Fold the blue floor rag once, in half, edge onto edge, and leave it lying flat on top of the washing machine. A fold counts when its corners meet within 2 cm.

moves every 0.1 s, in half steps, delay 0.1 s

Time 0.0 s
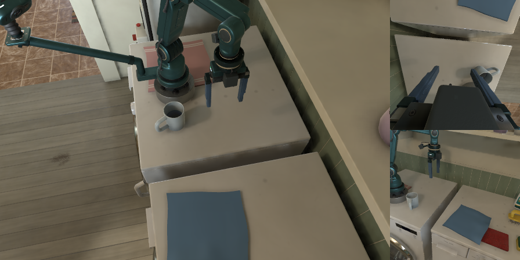C558 R516655373500600500402500481080

hold
R499504487497502499500
R497510463495502498496
R495520429488504500500
R494532400483506498495
R494542382478508498500
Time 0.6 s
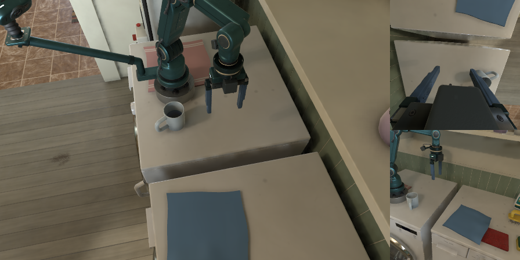C558 R516657366500600497402500483073

R493548373478510498500
R493552369476510498500
R493558369476510498495
R493564373476508498500
R493570378476508498497
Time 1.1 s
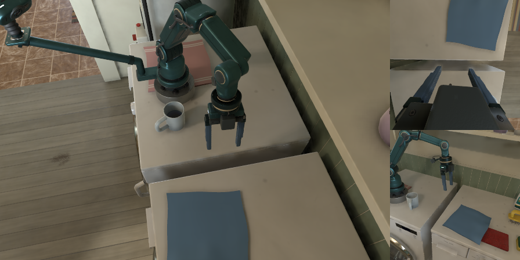C558 R515666344501599484401499489068

R493576380476508498500
R495582384476510498500
R495580397477510497500
R496574415480508497500
R499554441485504497500
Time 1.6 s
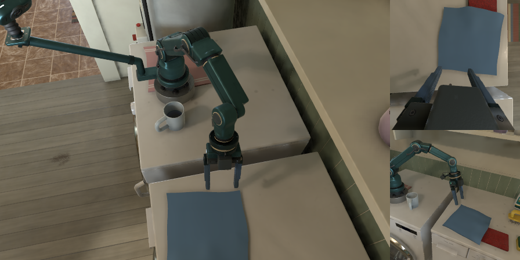C558 R513683318501595468400499496065

R499532466
hold
hold
hold
R502504499
R500528500
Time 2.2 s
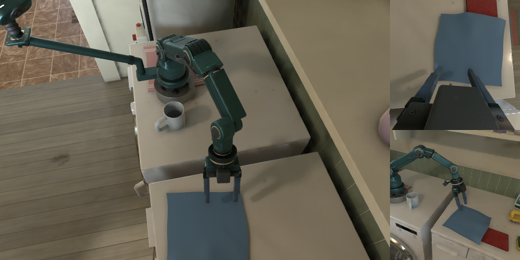C558 R513689313501593463400500497065

R497552499
R498558501
R499546503
R504526511500496500500
R511512524500492500500
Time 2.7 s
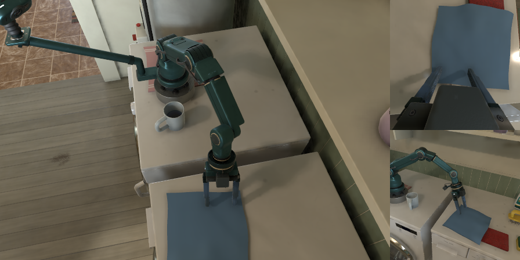C558 R512696312501593463400500497065

R520504539500484500500
R527502552500480500497
R525500553500478500500
R521498546500482500500
R514486529
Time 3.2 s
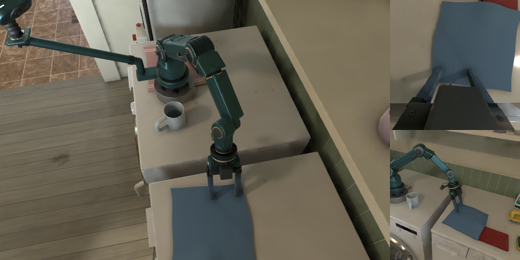C558 R516698320505593462401500487062

R505472513502494499494
R482458492503498496500
R454452475503500494492
R429452459504500491500
R413456450503500489492
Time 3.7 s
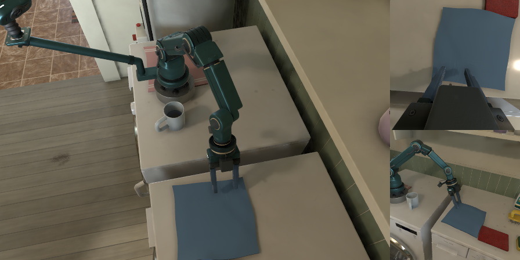C558 R515692322508593464402502482048

R402462443504500486500
R396468441504500486491
R392474439504500486500
R395478440503500489495
R405484445503500489500
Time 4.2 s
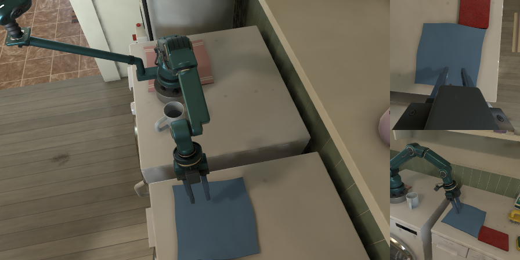C558 R496685311517593466402511483031

R422488454502500492500
R449492471
R473496485499500498500
hold
hold
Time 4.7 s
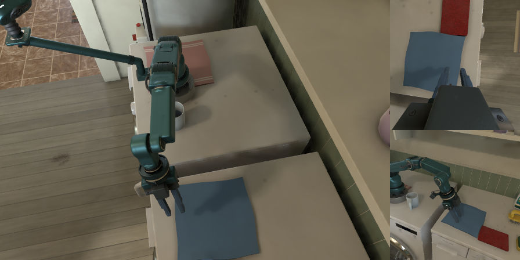C558 R482682303522592468403517483026

hold
R492532486496508493500
R487562473493516488500
R485580474
R493574483496510493500
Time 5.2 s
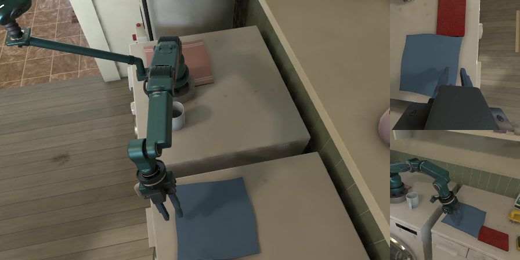C558 R480688300524591465403521487026

R502558495
R504540500
R510524501
R514510501
R519502501
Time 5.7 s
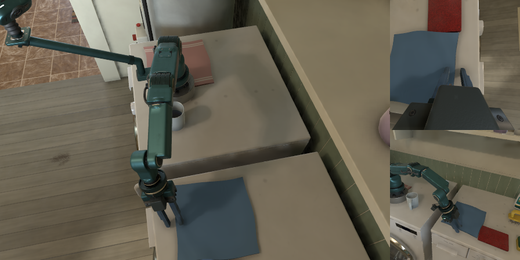C558 R480698299525590463403523489026

R524500502
R524494502
R523488503
R520482503
R519480501
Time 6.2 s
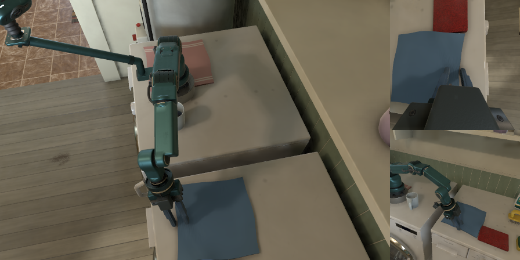C558 R485697300525590463403522489026

R514482501
R513486502
hold
hold
hold
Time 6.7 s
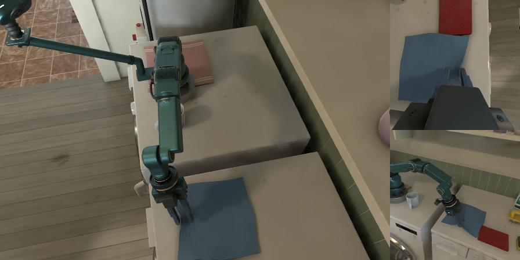C558 R487694300525590463403522489026

hold
R500500500500500500474
hold
hold
hold
hold
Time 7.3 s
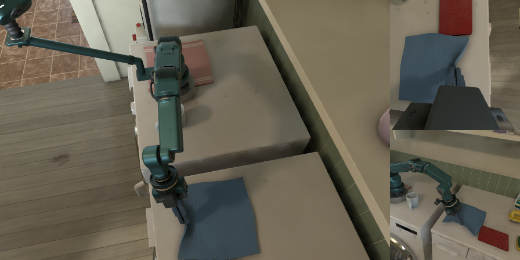C558 R488694300525590463403522489003

hold
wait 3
R510480501498500508500
R522460502494500517500
R536444503489500525500
R549442505486498528500
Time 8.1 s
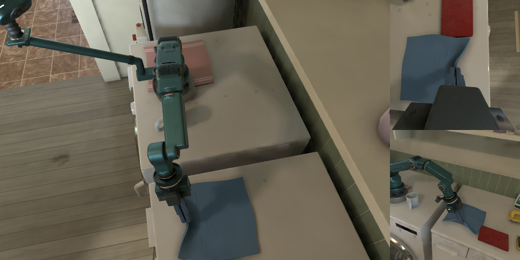C558 R489690300520590462402517489003

R571448508485498531500
R593456510483496535500
R608470513481496536500
R613484513479494532500
R611502514479494528500
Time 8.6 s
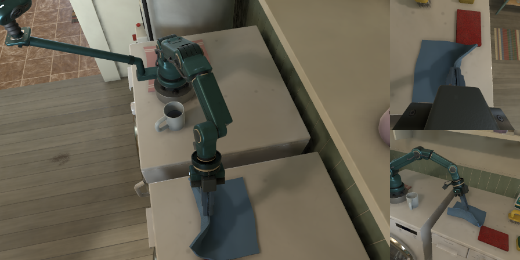C558 R503682302502588453401495487003

R607516511480494522500
R597522510484494516500
R586526509487496510500
R567526509
R552526507496498500500
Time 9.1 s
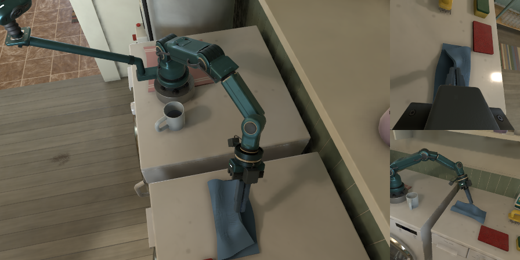C558 R525685304490581442404477485003

R536532503
R522536502
R512530500
hold
hold
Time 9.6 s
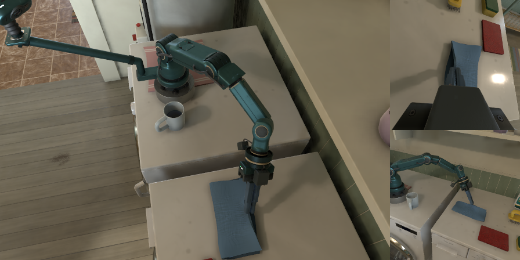C558 R531690305490580441404477485003

hold
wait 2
R500498500500500500511
R500496500500500500533
R498488501
R497476502500500500509
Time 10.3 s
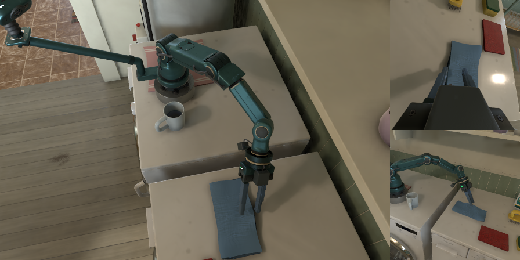C558 R531691305490580441404478485036

R496458509507500496500
R496444521514502492512
R495430537522504486500
R495422553527504483512
R495422569530504481500
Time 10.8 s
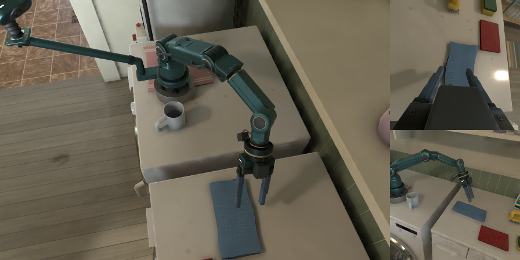C558 R531681309494585447403484485068

R496428578530504481507
R496444578527504483500
R495460569523504487500
R495478549516504491500
hold
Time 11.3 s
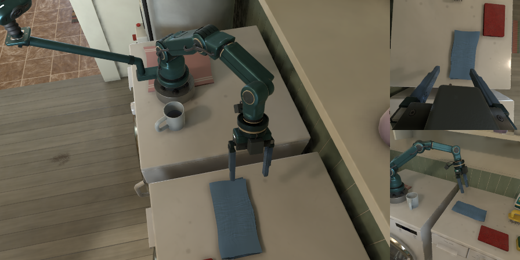C558 R530669323504593464401498486076

hold
hold
hold
hold
hold
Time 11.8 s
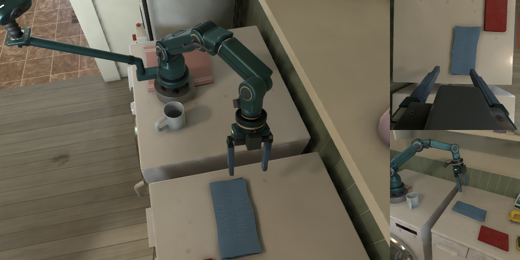C558 R530668325505594466401500487076

hold
hold
hold
hold
hold
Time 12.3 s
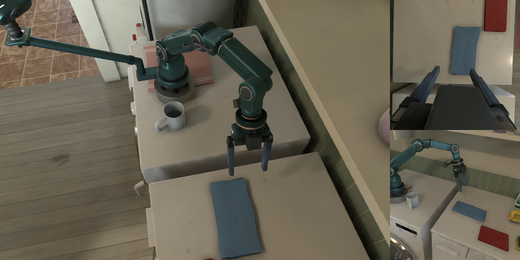C558 R530668325505594466401500487076

done
